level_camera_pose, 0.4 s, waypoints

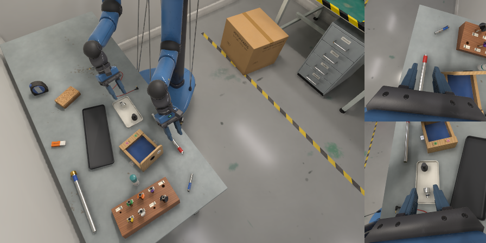R -273 883 627, 38 81 -44, -72 -4 -70, 40. L -5 889 421, 31 83 -46, -80 -3 -59, 40. Base. Camera 977, 3 88 48, 100 -3 0
R432721407538581456428496430040 L499722355531583454420497441040 B500500500

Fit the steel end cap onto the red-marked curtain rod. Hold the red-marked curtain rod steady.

R431726406540581458428500431040 L498727354532583455419500441040
